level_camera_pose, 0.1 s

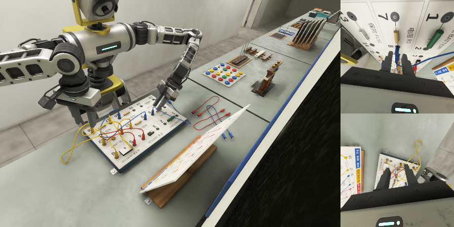R -221 425 401, 0 100 0, -98 0 21, 38. L -4 585 694, -47 83 -30, 55 1 -84, 25. Base. Camera 1470, 7 67 74, 99 -11 0
R445606350500600500402500521038 L499646423453583470555501416025 B500500500

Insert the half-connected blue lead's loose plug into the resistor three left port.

L503637425462589476560504420025
